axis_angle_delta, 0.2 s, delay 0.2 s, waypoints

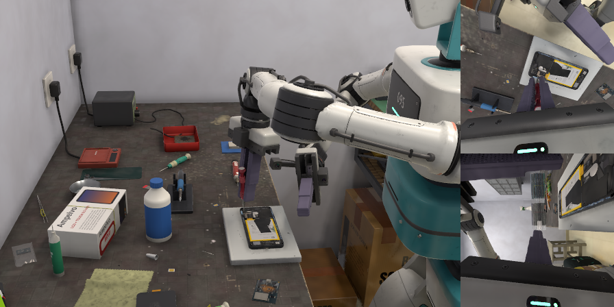R 313 -11 86, 16 99 -5, -17 -3 -99, 0. L 434 -99 72, 9 6 -99, -59 81 0, 11. Base. Camera 432 973 646, 3 -91 -41, -100 -4 1

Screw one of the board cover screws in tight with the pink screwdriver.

right position: 0.0 0.0 0.0; gripper: 0.0
left position: 0.0 0.4 -0.2; rotation: 0.00 0.00 -1.00 53.5; gripper: 0.0
base: 0.0 0.0 0.0
